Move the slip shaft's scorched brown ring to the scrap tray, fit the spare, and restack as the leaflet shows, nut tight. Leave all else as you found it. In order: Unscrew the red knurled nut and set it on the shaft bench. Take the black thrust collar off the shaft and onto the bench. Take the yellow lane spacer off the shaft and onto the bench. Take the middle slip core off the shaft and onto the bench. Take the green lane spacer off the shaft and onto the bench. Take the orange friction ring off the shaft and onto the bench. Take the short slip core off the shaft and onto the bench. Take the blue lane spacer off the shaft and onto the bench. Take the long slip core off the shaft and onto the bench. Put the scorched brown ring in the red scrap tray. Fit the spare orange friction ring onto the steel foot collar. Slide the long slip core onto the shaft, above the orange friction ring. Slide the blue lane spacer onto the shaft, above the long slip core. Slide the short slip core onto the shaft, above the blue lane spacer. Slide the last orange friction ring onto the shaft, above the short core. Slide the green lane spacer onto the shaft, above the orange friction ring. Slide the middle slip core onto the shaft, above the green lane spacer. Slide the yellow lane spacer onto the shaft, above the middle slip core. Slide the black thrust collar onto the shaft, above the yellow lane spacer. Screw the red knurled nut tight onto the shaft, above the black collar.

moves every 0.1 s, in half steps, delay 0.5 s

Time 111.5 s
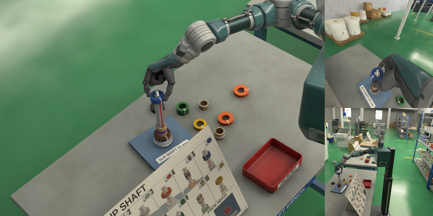C547 R469785534481587454408500538024t516520624i516573625m507545562r490543556l478542551e571759590

hold
hold
hold
R502502496
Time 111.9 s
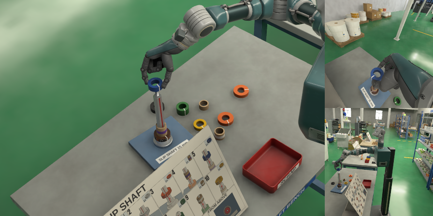C547 R469775534481587454408500538024t516520624i516573625m507545562r490543556l478542551e569754590

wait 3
R510504527500504500500
R520510557500508500500
R529526580500512500500
R533544586500514500500
R529564580500514500500e569512514
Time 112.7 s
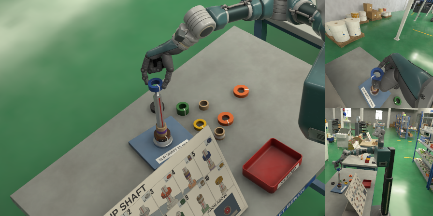C547 R469775534481587454407500538024t516520624i516573625m507545562r490543556l478542551e569755590

R526576572500514500500e561512510
R524584566500514500500
R524586566500514500500
R526586566500514500500
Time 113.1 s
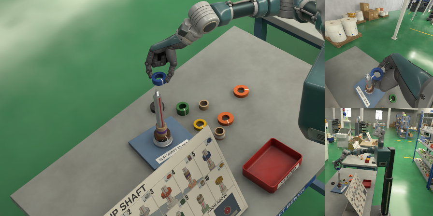C547 R471776542479587454409500541024t516520624i516573625m507545562r490543556l478542551e577755593

R526586564502514500500
R524586564502514500500
R524586564500514500500
R524588564500514500500t500517497e518516493
